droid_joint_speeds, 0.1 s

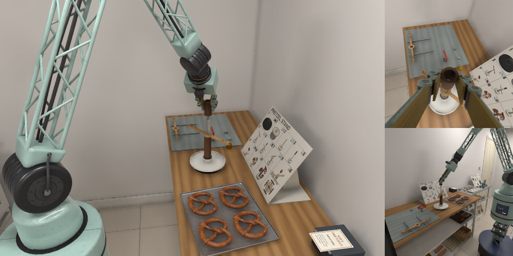R joints 56 22 124 -91 -19 -115, 550 -565 333, 56 -25 -79, -40 -92 0, 34. Torso joints 155. Base. Camera -647 -336 862, 88 -11 -47, -14 -99 -2

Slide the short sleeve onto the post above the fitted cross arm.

[0.00, 0.06, 0.05, 0.34, 0.00, -0.35, 1.00, 0.000, 0.000, 0.000, 0.00]
